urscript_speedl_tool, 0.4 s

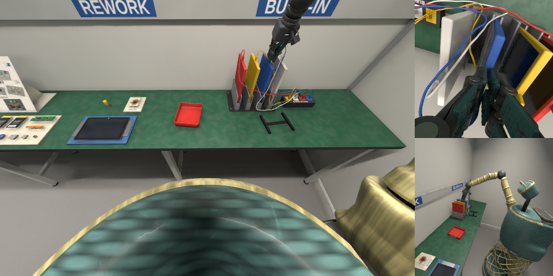R 315 312 717, -1 96 29, -100 0 -2, 6. Base. Camera 609, 0 81 58, 100 0 0

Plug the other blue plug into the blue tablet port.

speedl(in_tool([0.004, 0.001, 0.014, 0.00, 0.00, 0.00]), a=5)
rq_move(255)
set_base([0.000, 0.000, 0.000])
